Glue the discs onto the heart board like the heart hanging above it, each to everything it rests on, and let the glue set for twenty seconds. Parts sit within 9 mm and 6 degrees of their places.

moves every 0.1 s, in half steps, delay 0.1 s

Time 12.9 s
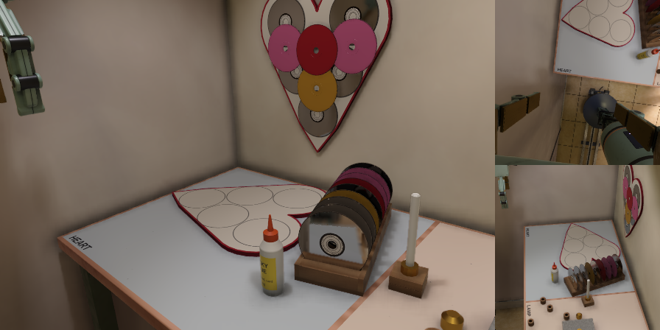C519 R403524404500600500572500431176e408342337

hold
R520504503503496497500
R551512507509488495500
R582520510513480493500
R602522513517474492500
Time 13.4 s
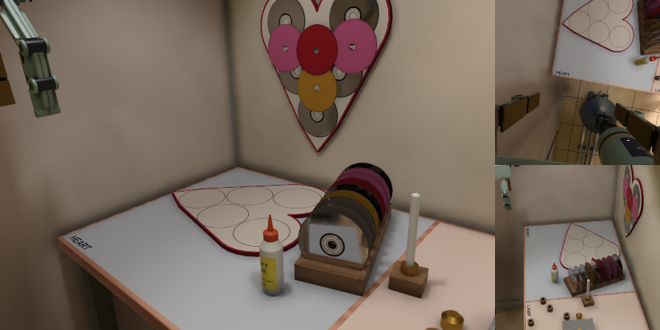C519 R410526405502600504576501435176e410342337

R611524515519472488500
R614524515520470486460
R614524515522470485460
R616524513522470485460
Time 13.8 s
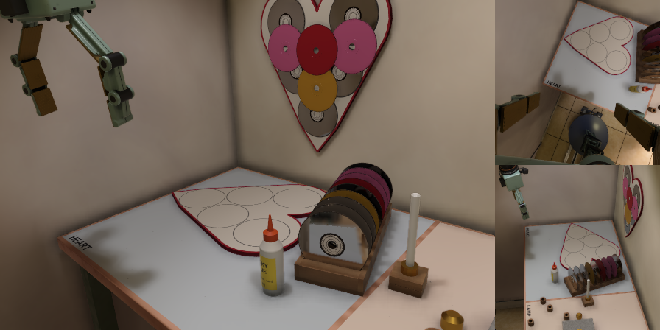C519 R432531408505598517588504453172e419343338

R613522513520468486460
R609518512519466488460
R610508513517470489460
R614504512517474489460
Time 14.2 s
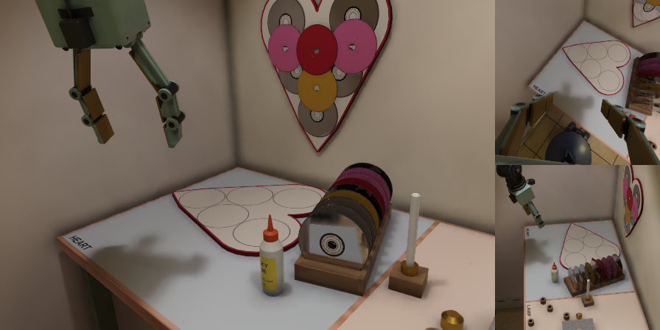C519 R453538410506595532597503474116e433347344

R606514512519476490471
R599520508520476489500
R593520502521478491500
R585526496520478492500
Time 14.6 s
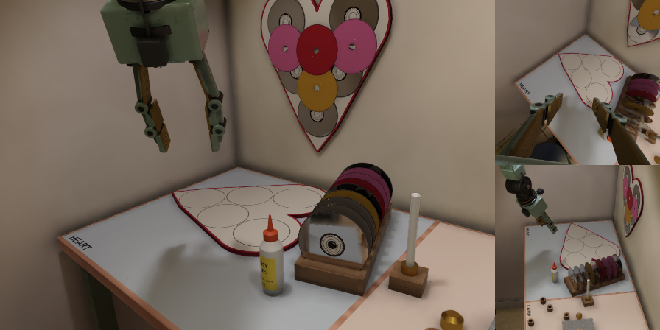C519 R474542411503589545600500493080e452352346

R578530489520480495500
R571530482521480496500
R561532474523482498500
R554534467523482498500
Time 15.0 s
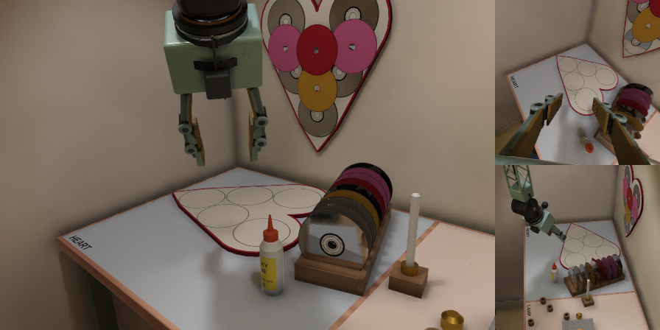C519 R489548409497582557600498509080e475361347

R546538461524484499500
R539538454525486503500
R534538448527488505500
R528540445528492506500
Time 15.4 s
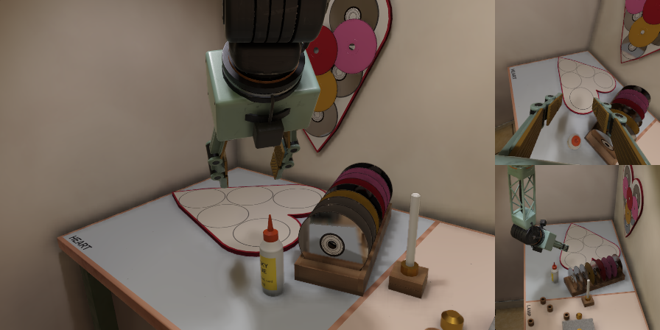C519 R498556400489571569598496519080e503375342

R522540442528494509500
R521542441528496509500
R517542439528500509500
R512544444527502510500
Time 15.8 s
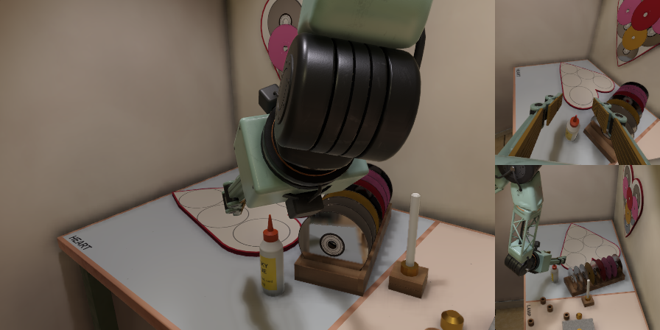C519 R503564388484556581597496522080e532397329

R511544445527504510500
R510542446527506510500
R507542449525508509500
R504540455524506508500
